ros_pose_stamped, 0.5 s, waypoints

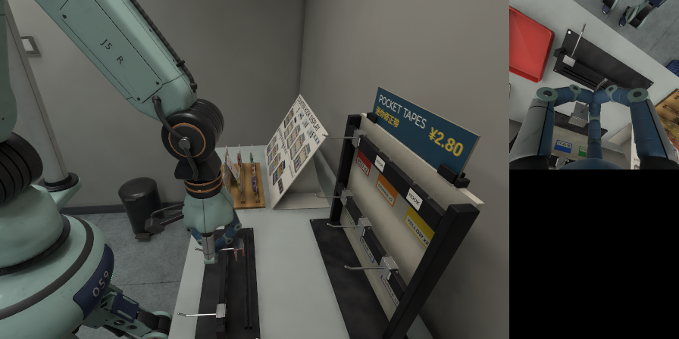R 353 -45 146, 0 0 -100, 1 100 0, 0, tips 0 -10 132, 6 4 132, -6 4 132. Base. Camera 420 -374 530, 4 85 -53, 100 -6 -2
pose: {position: {x: 0.3526, y: -0.0453, z: 0.1457}, orientation: {x: 0.004, y: 1.000, z: -0.002, w: 0.002}}
gripper: {position: 0.0000}
thumb: {thumb_x: 0.0000, thumb_y: -0.0096, thumb_z: 0.1317}
index: {index_x: 0.0060, index_y: 0.0038, index_z: 0.1322}
middle: {middle_x: -0.0056, middle_y: 0.0042, middle_z: 0.1319}
base: {forward: 0.0000, left: 0.0000, turn_left: 0.000}

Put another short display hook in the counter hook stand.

pose: {position: {x: 0.4834, y: -0.0030, z: 0.2839}, orientation: {x: 0.004, y: 1.000, z: -0.001, w: 0.001}}
thumb: {thumb_x: 0.0000, thumb_y: -0.0051, thumb_z: 0.1289}
index: {index_x: 0.0005, index_y: 0.0002, index_z: 0.1278}
middle: {middle_x: 0.0007, middle_y: -0.0004, middle_z: 0.1269}
